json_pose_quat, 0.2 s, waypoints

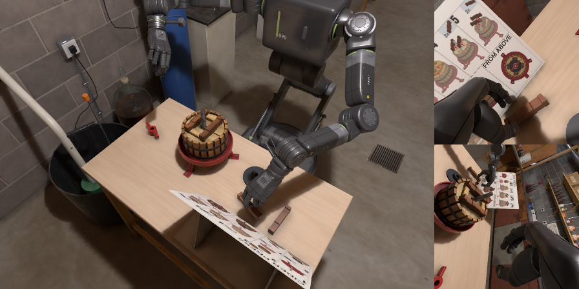R 547 -296 322, 49 -6 -87, 38 91 15, 28, tips 15 25 125, 23 68 125, 6 68 125, -10 40 66, -21 39 60. L 655 216 80, 2 0 -100, -95 32 -1, 36, tips 15 -21 124, 23 -72 125, 6 -72 125, -10 -40 66, -21 -39 59. Base. Camera 1081 420 949, -48 -41 -78, -61 79 -3
{"right": {"position": [0.547, -0.296, 0.322], "rotation": [0.257, 0.208, 0.943, 0.023], "gripper": 0.028, "thumb": [0.015, 0.025, 0.125], "index": [0.023, 0.068, 0.125], "middle": [0.006, 0.068, 0.125], "ring": [-0.010, 0.040, 0.066], "little": [-0.021, 0.039, 0.060]}, "left": {"position": [0.655, 0.216, 0.080], "rotation": [0.008, -0.583, 0.812, -0.003], "gripper": 0.036, "thumb": [0.015, -0.021, 0.124], "index": [0.023, -0.072, 0.125], "middle": [0.006, -0.072, 0.125], "ring": [-0.010, -0.040, 0.066], "little": [-0.021, -0.039, 0.059]}, "base": [0.000, 0.000, 0.000]}

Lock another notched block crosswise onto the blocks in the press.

{"right": {"thumb": [0.015, 0.026, 0.125], "index": [0.024, 0.067, 0.125], "middle": [0.006, 0.069, 0.125]}, "left": {"position": [0.667, 0.225, 0.073], "rotation": [0.002, -0.601, 0.799, -0.001], "gripper": 0.035, "ring": [-0.010, -0.040, 0.065]}}
